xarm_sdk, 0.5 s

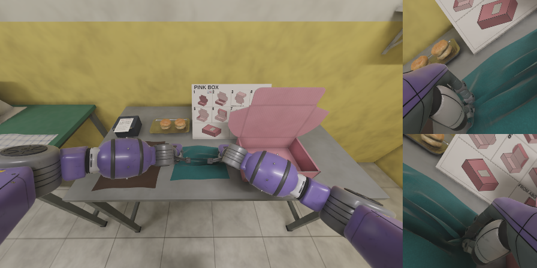R 515 -98 15, 3 1 -100, 100 -3 3, 0, tips 20 51 119, 22 61 126, 5 54 124, -12 52 122. L 520 107 15, 2 -1 -100, -100 3 -2, 0, tips 17 -54 118, 23 -61 126, 4 -50 123, -12 -51 122. Base. Head 0 45. Camera 135 0 581, 71 0 -71, 0 -100 0
right.set_servo_cartesian([515.5, -98.4, 14.7, 178.5, -0.7, 88.6])
right.set_gripper_position(0)
right.move_thumb(19.9, 50.8, 119.0)
right.move_index(22.2, 61.0, 126.1)
right.move_middle(5.0, 53.6, 123.8)
right.move_ring(-12.4, 52.0, 122.0)
left.set_servo_cartesian([520.5, 107.3, 14.8, -178.6, -0.7, -91.5])
left.set_gripper_position(0)
left.move_thumb(17.0, -54.1, 117.6)
left.move_index(22.8, -60.6, 125.9)
left.move_middle(3.8, -50.2, 123.0)
left.move_ring(-12.4, -50.5, 121.9)
base.move(0.0, 0.0, 0.0)
head.move(-0.1, 44.9)

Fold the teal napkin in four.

right.set_servo_cartesian([512.2, -101.6, 22.7, 179.3, -0.2, 88.4])
right.move_thumb(20.8, 74.8, 104.0)
right.move_index(19.4, 34.4, 114.3)
right.move_middle(5.0, 43.6, 118.8)
right.move_ring(-12.4, 50.5, 121.9)
left.set_servo_cartesian([517.7, 110.0, 22.8, -179.1, 0.4, -91.4])
left.set_gripper_position(4)
left.move_thumb(20.3, -73.6, 105.4)
left.move_index(19.5, -34.4, 114.2)
left.move_middle(4.9, -43.0, 119.3)
left.move_ring(-12.4, -51.0, 121.9)
base.move(0.2, 0.0, 0.0)
